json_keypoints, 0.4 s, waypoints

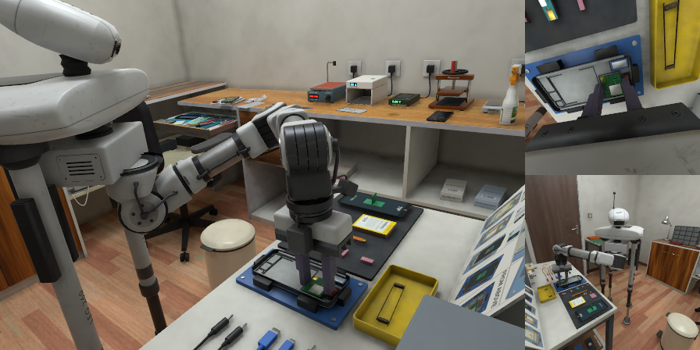R 623 -256 34, 4 -3 -100, 82 -57 5, 33. Base. Camera 601 -732 419, -9 92 -38, 99 7 -9
{"arm": {"points": [618.2, -252.0, 154.0, 601.4, -240.6, 32.7, 645.1, -271.0, 35.5]}, "base": [0.0, 0.0, 0.000]}

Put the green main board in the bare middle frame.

{"arm": {"points": [618.6, -252.5, 153.8, 599.4, -239.1, 32.6, 647.1, -272.4, 35.3]}, "base": [-0.1, 0.1, 0.000]}
